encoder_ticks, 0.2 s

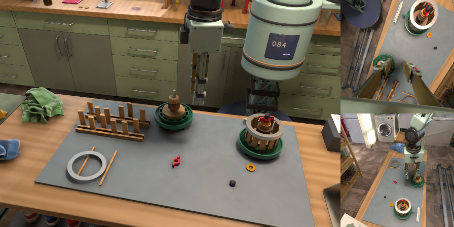R joints 29 42 117 -2 22 50, 625 -329 184, -1 -1 -100, 97 23 -1, 48. Torso joints 149. Camera 1368 -293 687, -77 -12 -62, -17 99 1
2373,2521,3375,2025,2298,2614,48,149

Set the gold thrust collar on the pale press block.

2323,2529,3364,2046,2299,2577,48,149
